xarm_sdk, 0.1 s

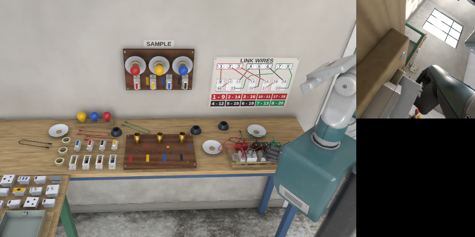R 343 -207 918, 90 40 -18, -41 91 -2, 0, tips 18 38 106, 19 53 108, 7 45 62, -10 43 56, -22 42 51. Base. Camera -187 760 1916, 59 -51 -63, -63 -78 3
arm.set_servo_cartesian([343.2, -207.1, 917.8, -174.7, 79.5, -150.5])
arm.set_gripper_position(0)
arm.move_thumb(17.8, 37.9, 106.2)
arm.move_index(18.9, 52.5, 108.1)
arm.move_middle(7.0, 45.1, 61.9)
arm.move_ring(-10.1, 43.5, 55.9)
arm.move_little(-21.8, 41.7, 50.9)
base.move(0.0, 0.0, 0.0)

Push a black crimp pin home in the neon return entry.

arm.set_servo_cartesian([342.8, -207.2, 912.4, -174.5, 79.5, -150.3])
arm.move_thumb(19.7, 51.0, 98.2)
arm.move_index(22.0, 40.4, 100.0)
arm.move_middle(6.9, 45.2, 61.8)
arm.move_ring(-10.4, 43.2, 55.0)
arm.move_little(-21.4, 41.7, 51.0)
base.move(0.1, 0.1, 0.0)
